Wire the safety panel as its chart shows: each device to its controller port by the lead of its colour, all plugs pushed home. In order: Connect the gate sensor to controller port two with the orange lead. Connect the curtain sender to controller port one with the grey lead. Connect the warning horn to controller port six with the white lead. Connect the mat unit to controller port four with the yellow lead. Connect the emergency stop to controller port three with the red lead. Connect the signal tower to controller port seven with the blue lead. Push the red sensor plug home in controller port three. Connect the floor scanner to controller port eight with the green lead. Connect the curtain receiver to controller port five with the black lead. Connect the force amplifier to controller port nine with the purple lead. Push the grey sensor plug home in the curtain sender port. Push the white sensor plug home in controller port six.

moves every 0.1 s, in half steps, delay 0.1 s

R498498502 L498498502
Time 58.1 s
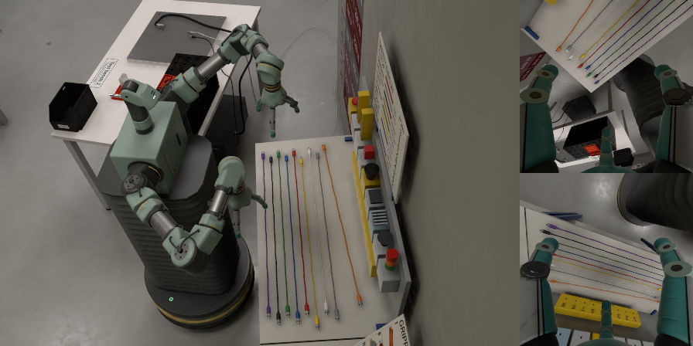C552 R443864490500600500516500599142t500418647i571541647m429541647e410828433 L476841577500600500484500401142t500582647i571459647m429459647e450799640

hold
hold
L496498501
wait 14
Rt500501500i499500500m501500500 Lt500499500i499501500m501501500
R496498501t500509500i492496500m508496500 Lt500491500i492505500m508505500
R496500501t500512500i490494500m510494500 L498500502t500488500i490506500m510506500
Rt500511500i491494500m509494500 Lt500489500i490505500m510505500
Rt500508499i491495499m509495499 Lt500492500i490505500m509505500
Rt500506500i491495500m509495500 Lt500494500i490505500m510505500
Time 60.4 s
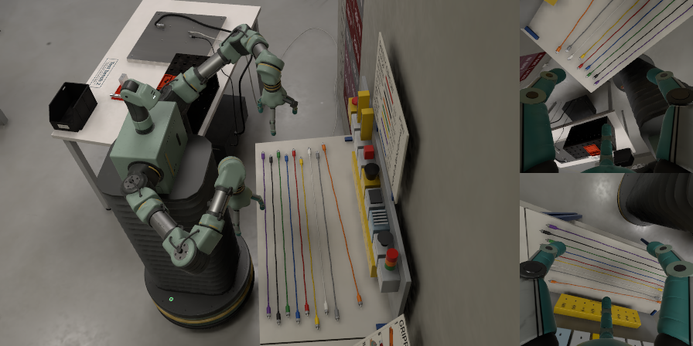C552 R443865490500600500516500599122t500431647i560535647m440535647e410829433 L476841577500600500484500401123t500569647i560465647m440465647e450799640

Rt500505500i491495500m509495500 Lt500495500i491506500m510506500
Rt500506500i490494500m510494500 L496498501t500495500i491506500m509506500
Rt500507500i490494500m510494500 Lt500493500i490506500m510506500
Rt500508500i490494500m510494500 Lt500492500i490506500m510506500
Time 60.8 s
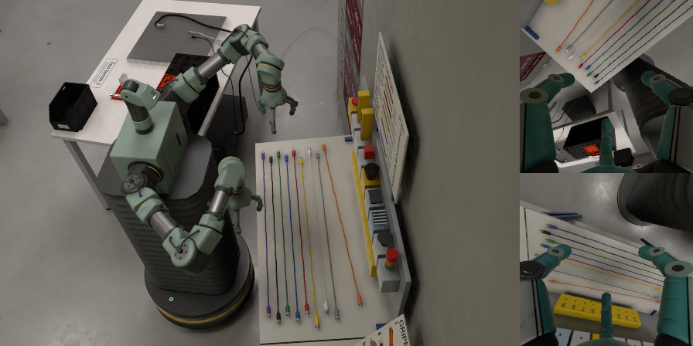C552 R443865490500600500516500599100t500438647i548528647m452528647e410829432 L476841577500600500484500401100t500562647i549472647m451472647e450799640

Rt500508500i490494500m510494500 Lt500492500i490506500m510506500
R496496503t500508500i490494500m510494500 L495496503t500492500i490506500m510506500
Rt500508500i496497500m504497500 Lt500492500i496502500m504502500
Rt500508500i495497500m505497500 Lt500492500i495503500m505502500
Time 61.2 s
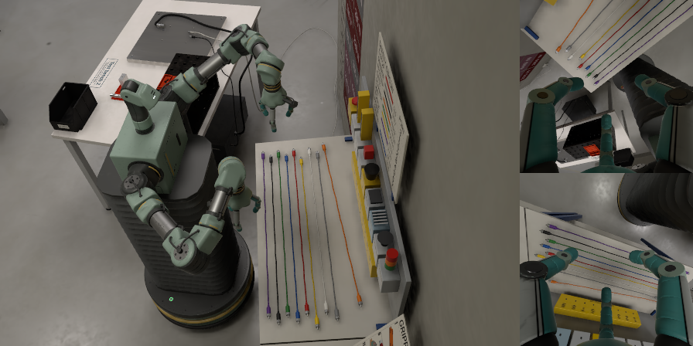C552 R443865490500600500516500599075t500448647i537521647m463521647e410829433 L476841577500600500484500401075t500552647i537479647m463479647e450799640

Rt500511500 L496498501t500489500m503502500
Rt500502500i496498499m504498499 Lt500498499i496502499m504502499
Rt500511498i483491495m517491495 Lt500489497i484509495m516509495
Rt500502500i498499500m502499500 Lt500497500i498501500m502501500
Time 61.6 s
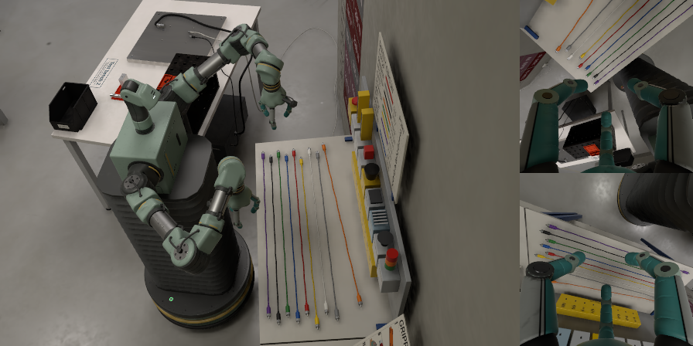C552 R443864490500600500516500599063t500457647i533519646m467519646e410829433 L476841577500600500484500401063t500544647i533481646m467481646e450799640

Rt500513498i488493497m512493497 Lt500487498i488507497m512507497
R496500501500498500500t500500501i508504502m492504502 Lt500500501i507496502m493496502
R494504499502492502500
R491512498505486505500e490504492
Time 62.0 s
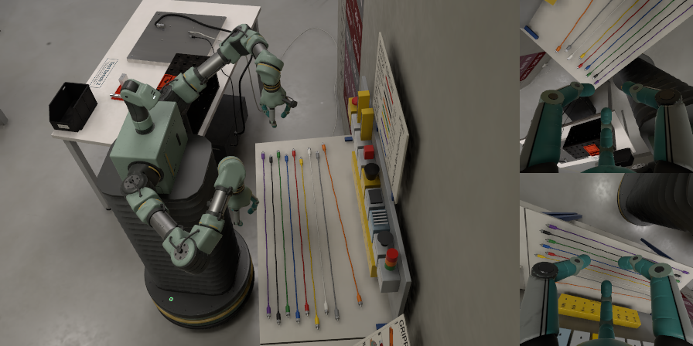C552 R443865490500600500515500599048t500465646i527515645m473515645e410829432 L476841577500600500484500401048t500535646i527485645m473485645e450799640

R491518498509478506500e481500486
R489524496512474508500e476496485
R485528497518468508500e472502481
R479532498524464509500e464506477
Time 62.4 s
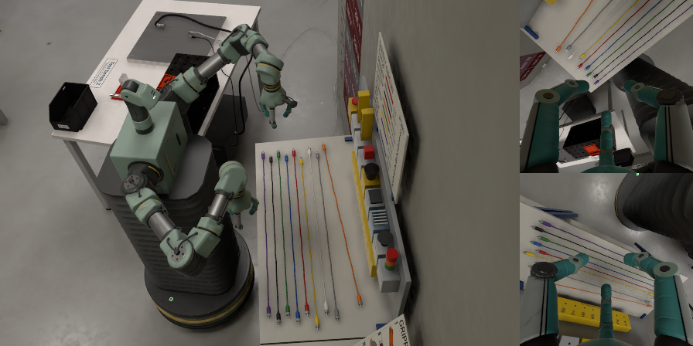C552 R442868489495600506502495600060t500462647i533519646m467519646e406829430 L476841577500600500484500401059t500538646i532482646m468481646e450799640

R478536503530462508500e460508474
R477538507538464504500e453508473
R476538511544466503500e449508472
R477534515551470497500e443510471
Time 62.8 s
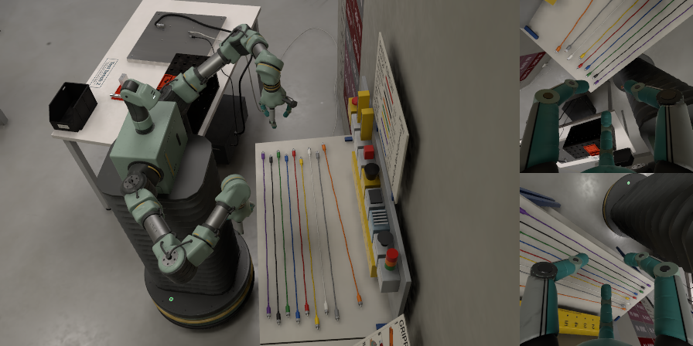C552 R438875490488597523480475595060t500462647i533519646m467519646e397830425 L476841577500600500484500401059t500538646i532481646m468481646e450799640

R481528518556474492500e441514472
R488524521561482487500e437514472
R496520519561492481500e433518473
R507514515562502475500e431520476
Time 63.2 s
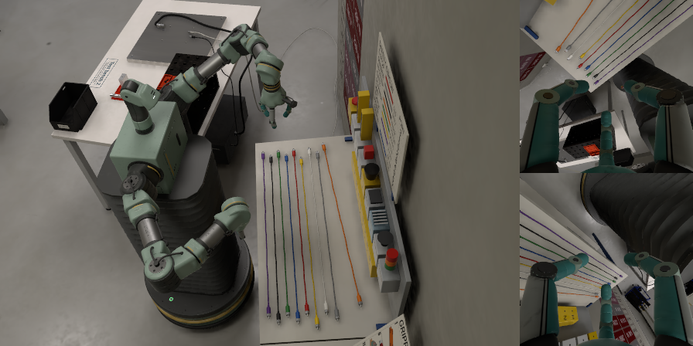C552 R435881494486584552465446577060t500462647i533519646m467519646e386832419 L476841577500600500484500401059t500538646i532481646m468481646e450799640

R518508506559514469500e430522478
R529508494552522466500e433522482
R537508480546532466500e431526484
R544512466538538465500e434524487
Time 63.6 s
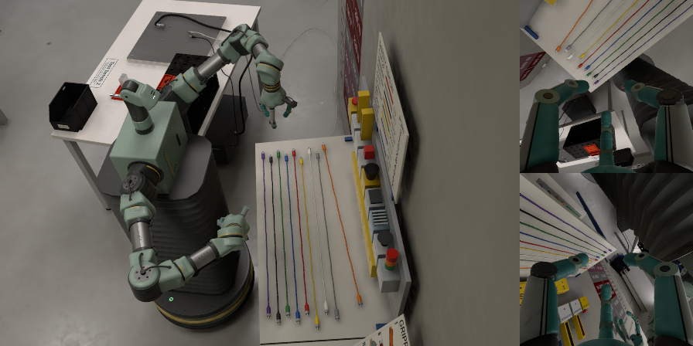C552 R439882495505562578458430558060t500462647i533519646m467519646e373836416 L476841577500600500484500401059t500538646i532481646m468481646e450799640

R545516454530544467500e437524491
R543522442520548471500e441522494
R537528435511548475500e446522497
R529532433506546480500e451522498
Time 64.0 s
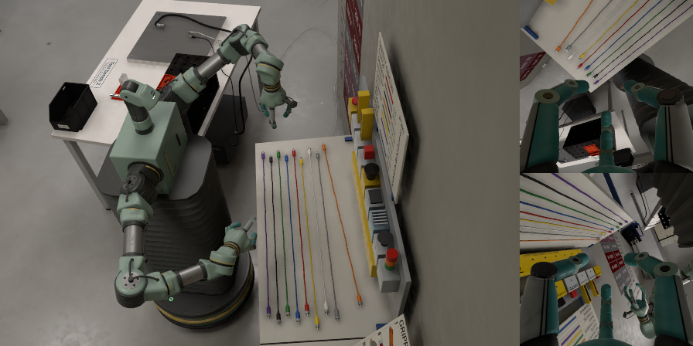C552 R448885486537543582460428556060t500462647i533519646m467519646e361841414 L476841577500600500484500401059t500538646i532481646m468481646e450799640

R521536434501542485500e458520497
R514536440500536490500e467516497
R509532447496530493500e475512499
R503524458497524495500e481510498
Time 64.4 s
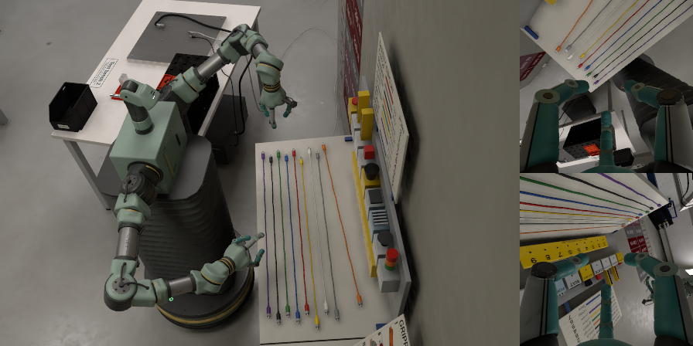C552 R453892474560538571468430564060t500462647i533519646m467519646e354844414 L476841577500600500484500401059t500538646i532481646m468481646e450799640

R500516473498516498500e490506500
R499508488
R499500496498504500500
hold
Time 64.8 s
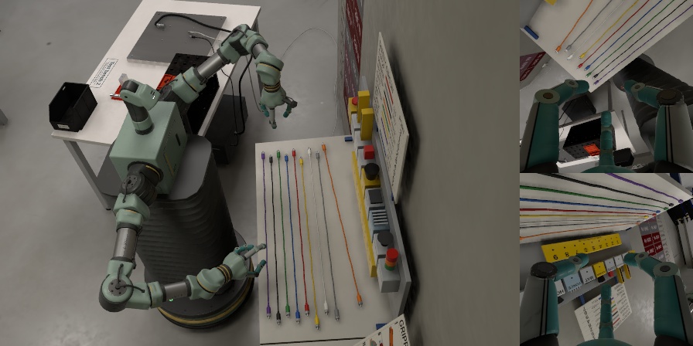C552 R454895469566538565473431568060t500462647i533519646m467519646e352845414 L476841577500600500484500401059t500538646i532481646m468481646e450799640

hold
hold
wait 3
R497494505
hold
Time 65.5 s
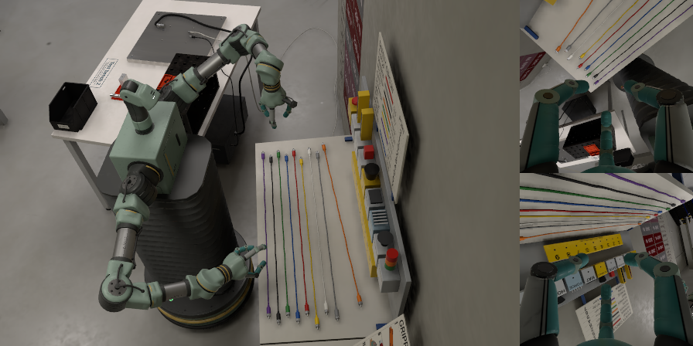C552 R454895469567538564474432568060t500462647i533519646m467519646e352845414 L476841577500600500484500401059t500538646i532481646m468481646e450799640

hold
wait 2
R500494502
R504492501502502500500
R510490500502504500500
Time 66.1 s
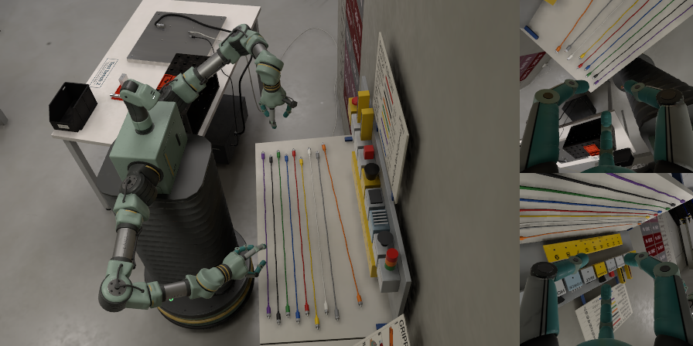C552 R454895469567538564474432568060t500462647i533519646m467519646e352845414 L476841577500600500484500401059t500538646i532481646m468481646e450799640

R516486499504508499500
R524482497506512499500
R529480494506516499500
R535478493506518501500
